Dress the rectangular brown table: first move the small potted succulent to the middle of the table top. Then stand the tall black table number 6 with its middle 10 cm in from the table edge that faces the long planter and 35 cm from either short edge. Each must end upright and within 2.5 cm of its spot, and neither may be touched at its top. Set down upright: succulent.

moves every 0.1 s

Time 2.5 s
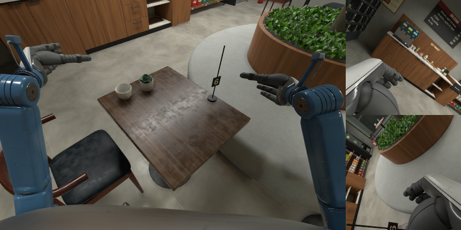C548 R586603397438525575577541549136t521485675i530648677m506649678r482650673l460647646e625651257 L404576397546525585588500453136t521515675i530352677m506351678r482350673l460353646e394658271

R500499499 L500499499
L502501502500501501500t500497501i500503501m500504500r500504500l500503501
L505506508499502501500t500493501i500507501m500507500r500507500l500505503
L509512515498504503500t500490501i500510501m500510500r500510500l500507504
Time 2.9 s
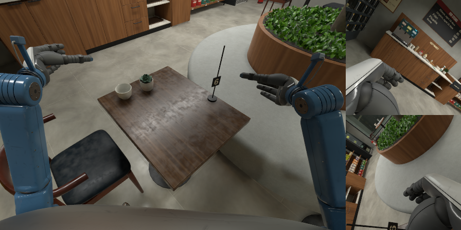C548 R586603397439526575577541549136t521485675i530648677m506649678r482650673l460647646e625651257 L405578399547526584587500451131t521510677i530358678m506357678r482356673l460357648e394658271

L513517522497507504500t500490500i500510500m500510500r500510500
L516521529496510506500t500495500i500504500m500505500r500505500l501506503
L517524534495513508500t500496500i500504500m500505500r500505500l500503501e478486510
L518525535494515510500t500495501i500501500m500501500r500503500l500503501
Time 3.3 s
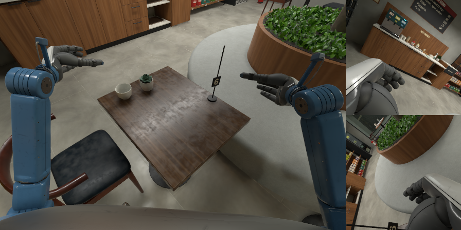C548 R586603397439526575577541549136t521485675i530648677m506649678r482650673l460647646e625651257 L413588412557537574578505437114t522501677i530366678m506365678r482365673l461364651e389654274

L517524533494515510500t500488501i500505500m500503500
L516522531494515510500t499500500i500501500m500501500l500499500
L516521530494515510500t500497500i500502500m500502500l500500501
L515520530494515510500t500506499i500499500m500501500
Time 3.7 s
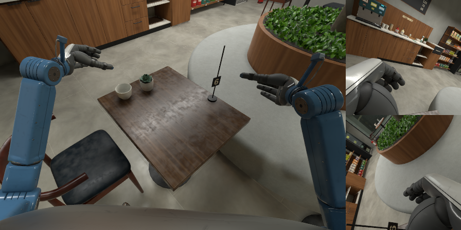C548 R586603397439526575577541549136t521485675i530648677m506649678r482650673l460647646e625651257 L420599425565552555561508421107t521496677i530368678m506367678r482366673l460365652e379645282

L515520530494515510500i500499500m499500500
L516520530494515510500m500499500
L516520529494514510500l501501501
L517520530494514510500
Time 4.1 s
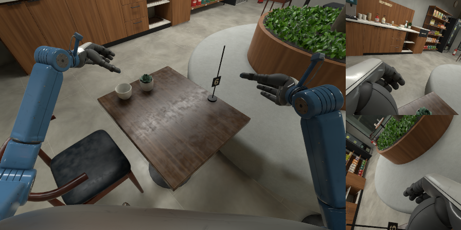C548 R586603397439526575577541549136t521485675i530648677m506649678r482650673l460647646e625651257 L427609437567565535540507409112t521500676i530367678m506367678r482366673l461365652e374634294

L518521532495514510500l500499500
L519522534495514510500
L521524535495514510500
L520523534495512509500
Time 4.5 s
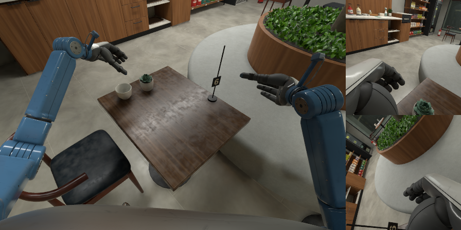C548 R586603397439526575577541549136t521485675i530648677m506649678r482650673l460647646e625651257 L435620450563576514518503402112t521500676i530367678m506366678r482366673l461365652e379624310

L519522531496510508500
L515517525498507506500
L512513519500504505500
L508507511501501503500
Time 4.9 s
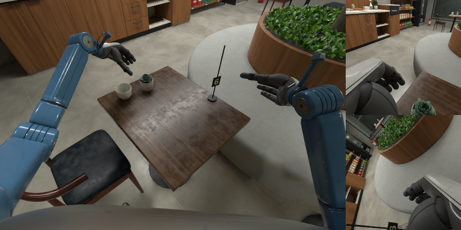C548 R586603397439526575577541549136t521485675i530648677m506649678r482650673l460647646e625651256 L441627460558581504507499400112t521500676i530367678m506366678r482366673l461365652e388616323

L503502504
hold
hold
hold
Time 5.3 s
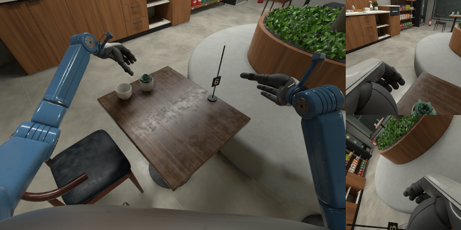C548 R586603397439526575577541549136t521485675i530648677m506649678r482650673l460647646e625651256 L441628461558582505508500400112t521500676i530367678m506366678r482366673l461365652e389616323

L501499499
L501500499
L504505499
L508512499
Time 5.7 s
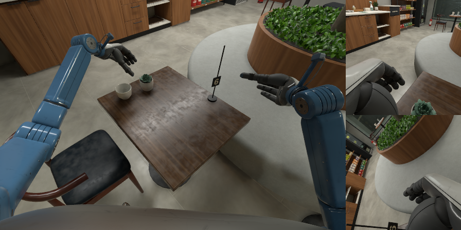C548 R586603397439526575577541549136t521485675i530648677m506649678r482650673l460647646e625651256 L442630461557582505508501400112t521500676i530367678m506366678r482366673l461365652e389617323

L513520499
L516526500
L519532500500500500500
L521535500
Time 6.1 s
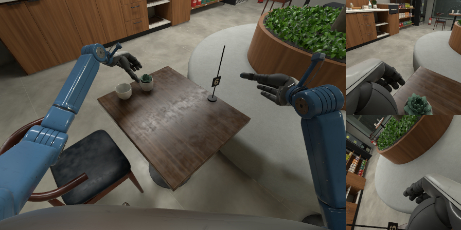C548 R586603397439526575577541549136t521485675i530648677m506649678r482650673l460647646e625651256 L449642461558582504508500400112t521500676i530367678m506366678r482366673l461365652e393621322

L521534499
L518530500
L515525499
L511520499t500497500i500501500m500502500r500502500l500502501
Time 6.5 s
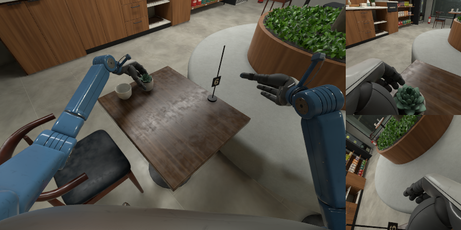C548 R586603397439526575577541549136t521485675i530648677m506649678r482650673l460647646e625651256 L456654462557582504508500400112t521500676i530367678m506367678r482366673l461365652e399626321

L508513499t500494500i500503500m500505500r500505500l500504502
L505508500i500503500m500505500r500505500l500504502
L502504499t500495500i500504500m500505500r500505500l500503501
Li500504500m500504500r500504500l500503501
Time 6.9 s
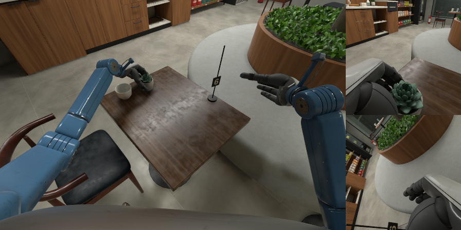C548 R586603397439526575577541549136t521485675i530648677m506649678r482650673l460647646e625651256 L458658462558582505508500400100t521494676i530372678m506373678r482372673l461372655e401627321

Li500504500
Lt500497500i500500499m500501500
Lt500492500i500502500m500502500
Lt499500500i500501500m500501500
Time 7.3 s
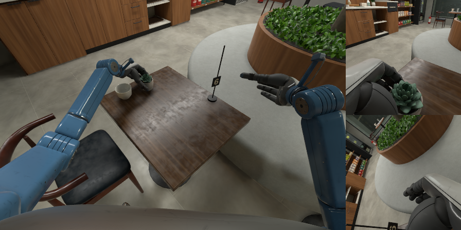C548 R586603397439526575577541549136t521485675i530648677m506649678r482650673l460647646e625651256 L458658462557582505508500400092t521488677i530374678m506375678r482374673l461374655e401627321

L499498499t500503500
L499497498m500499500
hold
hold
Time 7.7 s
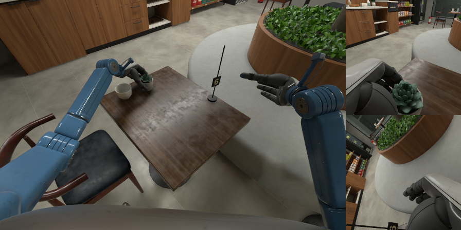C548 R586603397439526575577541549136t521485675i530648677m506649678r482650673l460647646e625651256 L458657462557582505508500400096t521492677i530375678m506375678r482374673l461374655e401627321

hold
Lt500497500i500502500m500502500r500502500l500499500
Lt500494500i500505500m500506500r500506500l500503500
Lt500491500i500508500m500509500r500509500l500506500
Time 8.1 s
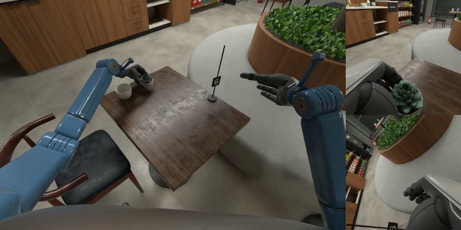C548 R586603397439526575577541549136t521485675i530648677m506649678r482650673l460647646e625651256 L458657461557582505508500400088t521488677i530379678m506379678r482378673l461377656e401627321

Lt500489500i500510500m500510500r500510500l500509500
Lt500489500i500511500m500510500r500510500l500509500
Lt500501500i501500500m500499500r500504500l500503500
Lt500493500i500502500m500500499
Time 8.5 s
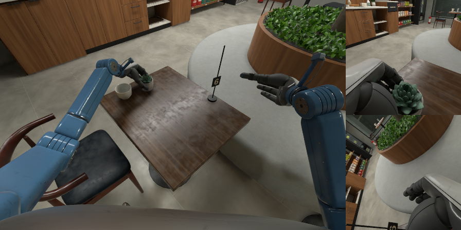C548 R586603397439526575577541549136t521485675i530648677m506649678r482650673l460647646e625651256 L458657462557582505508500400078t521484677i530384678m506384678r483388673l461385656e401627321

Lt501485499i500505500m500501499
L500498499t501482498i499508499m500504499
L500495500t501481498i499512499m500507499
L500492500m500508499r500503500l500503500
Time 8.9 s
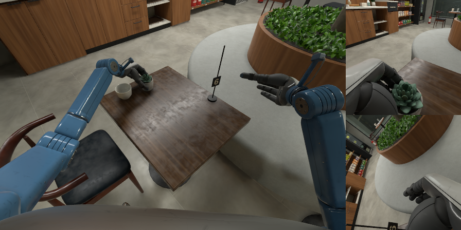C548 R586603397439526575577541549136t521485675i530648677m506649678r482650673l460647646e625651256 L458657462557582505508500400075t521480677i529384678m505384678r482388673l461384655e401627321

L500486499i500513499
L499482499
L499481499i500512499
L499484499
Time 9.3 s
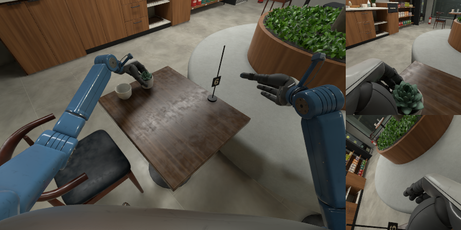C548 R586603397439526575577541549136t521485675i530648677m506649678r482650673l460647646e625651256 L458651461557582505508500400074t521480677i530384678m505385678r483391673l461387655e400626321

L500490499
hold
hold
hold
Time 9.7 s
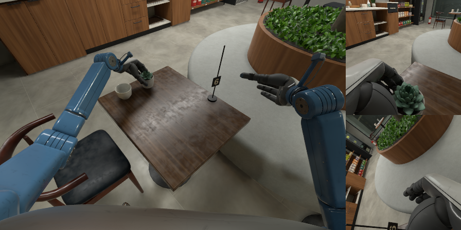C548 R586603397439526575577541549136t521485675i530648677m506649678r482650673l460647646e625651256 L458650461557582505508500400074t521480677i530384678m505386678r483391673l461387655e400625322

L505497496500499500500
L511495493500497500500
L519494488500495500500e503507496
L523493485500493500500
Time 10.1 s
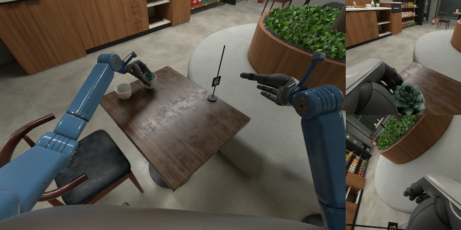C548 R586602397438526575577541549136t521485675i530648677m506649678r482650673l460647646e625651256 L463649459557582508514500401074t521480677i530384678m505386678r483391673l461387655e400627320

L530494480500491500500
L535493477500488500500
L538493472500485500500
L538493469500483500500
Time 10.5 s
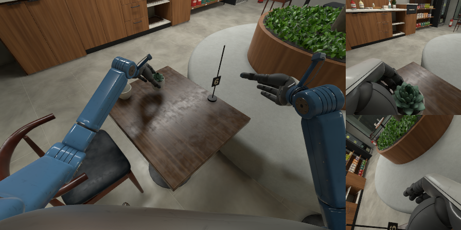C548 R586602397438526575577541549136t521485675i530648677m506649678r482650673l460647646e625651256 L477646450554582520533501406074t521480677i530384678m505386678r482391673l461387655e405636314

L536496466499482500500t503482498
L532497464499482500500
L527498460499482500500
L523500457499483500500e527519482
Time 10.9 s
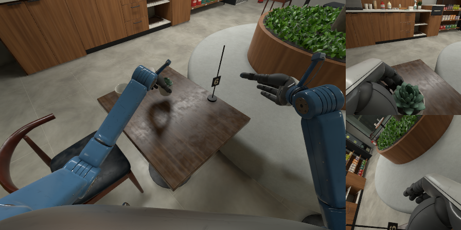C548 R586603397438526575577541549136t521485675i530648677m506649678r482650673l460647646e625651256 L489645435548581534558500418074t522480677i530384678m505386678r482391673l461387655e417646307

L519504456499485501500e511512487
L515508458499487501500e504508489
L510513464499490501500e506509487
L509516471499493500500e502507489
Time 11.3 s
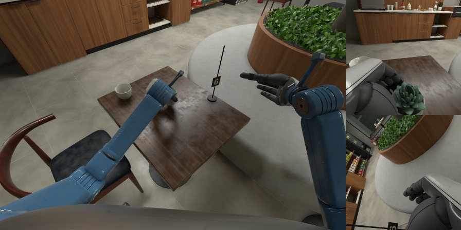C548 R586603397438525575577541549136t521485675i530648677m506649678r482650673l460647646e625651257 L494650420540581543572501431074t522480677i530384678m505386678r482391673l461387655e421652300

L505519481e497504493
L502517490e496503495
L500514495498501500500e499502496
L499509498e500501498
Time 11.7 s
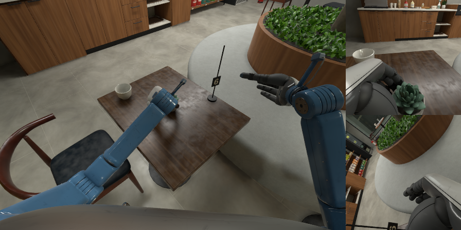C548 R586603397438526575577541549136t521485675i530648677m506649678r482650673l460647646e625651257 L496656416539581543573500432074t523480677i530384678m505386678r482391673l461387655e420654296

L499505498
hold
Lt498482498i499513499
hold
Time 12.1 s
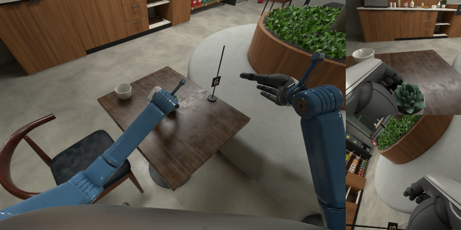C548 R586603397438526575577541549136t521485675i530648677m506649678r482650673l460647646e625651257 L496656417540581542573500432074t524480677i530384678m505386678r482391673l461387655e420654296

L499498499500500500500
hold
hold
hold
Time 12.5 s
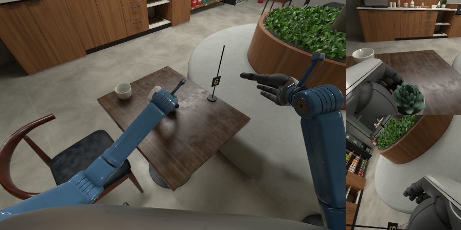C548 R586603397438526575577541549136t521485675i530648677m506649678r482650673l460647646e625651257 L495656416540581542573500432074t523480677i530384678m505386678r482391673l461387655e420654296

hold
L499498499
hold
hold
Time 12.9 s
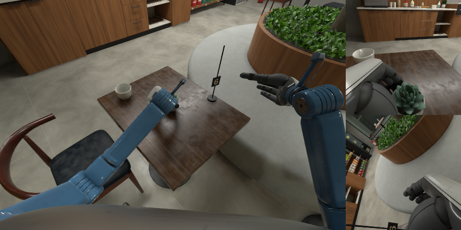C548 R586603397438526575577541549136t521485675i530648677m506649678r482650673l460647646e625651257 L496656416540582542573500432074t522480677i530384678m505386678r482391673l461387655e420654296

hold
L499499499t499487499i499509500m501504500
Lt500495500i500503500m500501500
Lt500501500i500499500m500500499
